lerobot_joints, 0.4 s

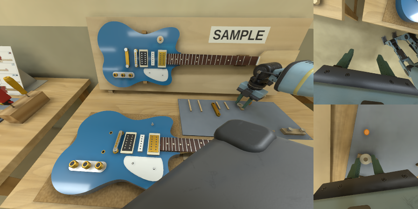R joints 104 104 -89 87 -86 78 -102, 296 -698 869, -1 0 -100, -100 8 1, 33. L joints 130 85 -81 126 104 -107 8, 354 400 1031, 0 0 -100, -59 -81 0, 70. Torso joints 397. Base. Head -32 45. Camera 187 -43 1303, 60 -37 -71, -53 -85 0
{"right_j1.pos": 103.6, "right_j2.pos": 103.6, "right_j3.pos": -88.8, "right_j4.pos": 87.3, "right_j5.pos": -86.5, "right_j6.pos": 78.1, "right_j7.pos": -101.8, "right_grip.pos": 30, "left_j1.pos": 130.1, "left_j2.pos": 84.6, "left_j3.pos": -81.0, "left_j4.pos": 126.3, "left_j5.pos": 104.0, "left_j6.pos": -106.7, "left_j7.pos": 7.5, "left_grip.pos": 63, "t1.pos": 396.6, "forward.pos": 0.0, "left.pos": 0.0, "turn_left.pos": 0.0, "pan.pos": -31.9, "tilt.pos": 45.0}

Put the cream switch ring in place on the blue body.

{"right_j1.pos": 104.3, "right_j2.pos": 104.8, "right_j3.pos": -81.8, "right_j4.pos": 88.8, "right_j5.pos": -86.9, "right_j6.pos": 85.7, "right_j7.pos": -101.0, "right_grip.pos": 20, "left_j1.pos": 130.1, "left_j2.pos": 84.6, "left_j3.pos": -81.0, "left_j4.pos": 126.3, "left_j5.pos": 104.0, "left_j6.pos": -106.7, "left_j7.pos": 7.5, "left_grip.pos": 63, "t1.pos": 396.6, "forward.pos": 0.0, "left.pos": 0.0, "turn_left.pos": 0.0, "pan.pos": -31.8, "tilt.pos": 45.0}
